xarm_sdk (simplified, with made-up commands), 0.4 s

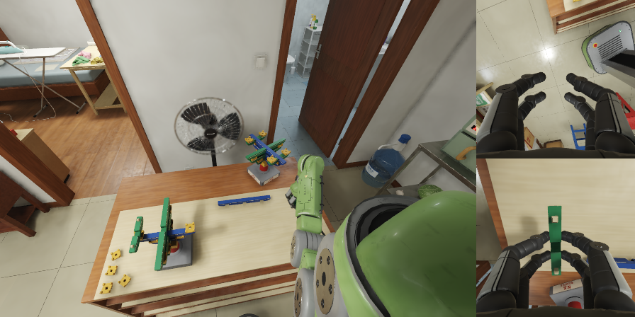R 432 -486 914, 0 0 -100, 21 98 0, 12, tips 18 -14 146, 18 14 146, -18 14 146, -18 -14 146. L 328 498 1045, 0 0 -100, -55 -84 0, 31, tips 18 24 146, 18 -23 146, -18 -24 147, -18 24 146. Base. Head -25 45. Camera 107 -34 1683, 64 -30 -70, -42 -91 0
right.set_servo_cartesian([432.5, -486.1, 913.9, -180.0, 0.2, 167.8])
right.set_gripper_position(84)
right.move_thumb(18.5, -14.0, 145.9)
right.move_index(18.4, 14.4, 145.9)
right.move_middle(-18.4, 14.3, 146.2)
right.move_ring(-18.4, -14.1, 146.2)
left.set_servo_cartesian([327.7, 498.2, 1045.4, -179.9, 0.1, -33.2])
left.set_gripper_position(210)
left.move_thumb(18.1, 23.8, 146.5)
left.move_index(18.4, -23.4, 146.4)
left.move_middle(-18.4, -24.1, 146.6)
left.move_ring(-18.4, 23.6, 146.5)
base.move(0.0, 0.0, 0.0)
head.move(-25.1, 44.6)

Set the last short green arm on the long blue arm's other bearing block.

right.set_servo_cartesian([444.4, -385.4, 946.0, -180.1, 0.0, 167.0])
right.set_gripper_position(1)
right.move_thumb(18.5, -1.3, 140.1)
right.move_index(18.4, -4.1, 137.3)
right.move_middle(-18.4, -5.3, 137.4)
right.move_ring(-18.4, 5.4, 137.5)
left.set_servo_cartesian([327.6, 498.2, 1045.4, -179.9, 0.1, -33.2])
left.set_gripper_position(214)
left.move_index(18.4, -23.5, 146.3)
left.move_middle(-18.4, -24.2, 146.5)
left.move_ring(-18.4, 23.3, 146.4)
base.move(0.0, 0.1, 0.0)
head.move(-25.0, 44.6)
